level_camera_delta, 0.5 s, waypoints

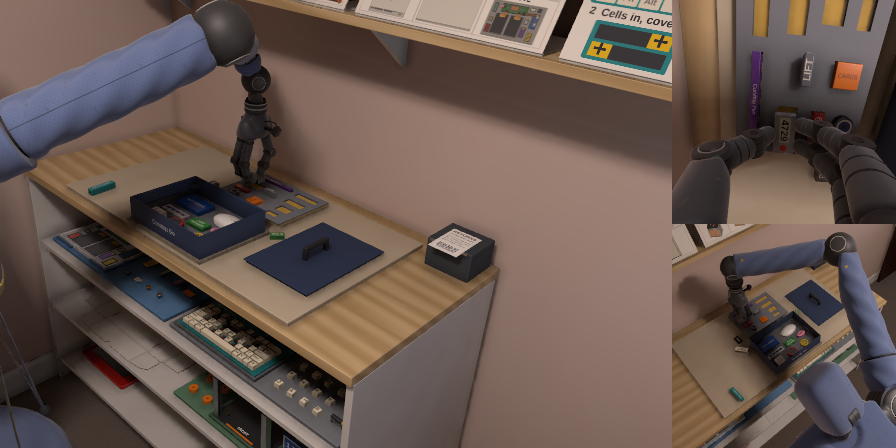R -176 719 1642, 0 100 1, -63 1 -78, 23, tips 0 -23 176, 15 23 178, -15 22 178. Base. Camera 782, 3 47 88, 100 -7 0

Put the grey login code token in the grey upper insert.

R503506496499503500485t500515495i500489496m500489496 B500500500
